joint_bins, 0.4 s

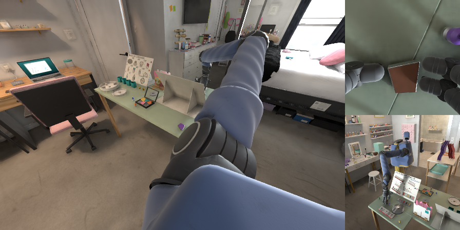R joints 33 109 -66 64 -68 27 139, 236 -1133 807, 0 0 -100, 10 -99 0, 47, tips 0 -36 159, 15 34 160, -15 34 160. Torso joints 549. Base. Head -66 39. Camera 86 -89 1376, 32 -70 -64, -91 -41 0

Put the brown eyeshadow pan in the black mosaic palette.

128 128 128 128 128 128 128 33 128 141 128 128 115 128 128 115 128 128 128 128 128 128 128
